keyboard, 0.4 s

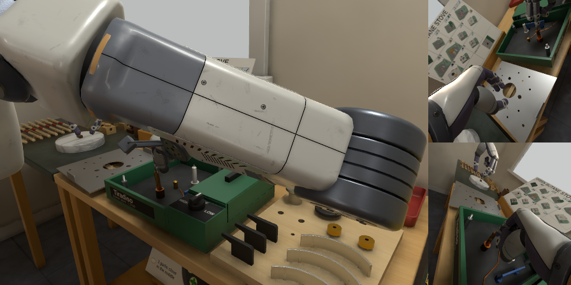R -144 310 666, -21 92 34, -32 -39 86, 0, tips 21 44 80, 16 55 127, 6 43 74, -10 40 67, -22 39 60. L -383 252 833, 1 100 0, -97 1 -25, 24, tips 15 -27 124, 24 -66 125, 7 -67 125, -10 -40 66, -21 -39 59. Base. Camera 1186, -1 34 94, 100 3 0

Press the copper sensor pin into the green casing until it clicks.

R> r5 w1 index 1 -5 -2
